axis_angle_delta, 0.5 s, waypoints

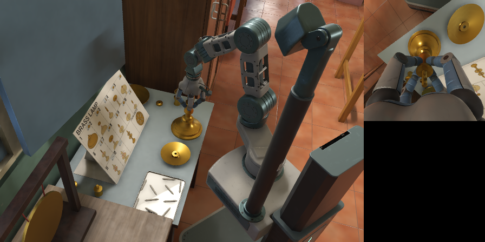R 501 25 158, 0 0 -100, 58 82 0, 19, tips 0 -19 156, 19 0 157, 0 19 156, -18 0 157. Base. Camera -376 748 1217, 55 -43 -72, -56 -83 7

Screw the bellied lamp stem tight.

position: 0.0 0.0 0.1; rotation: 0.00 0.00 -1.00 63.0; gripper: 0.4; thumb: 0.0 1.3 -0.7; index: -2.3 0.0 -1.3; middle: 0.0 -2.2 -1.2; ring: 2.3 0.0 -1.3
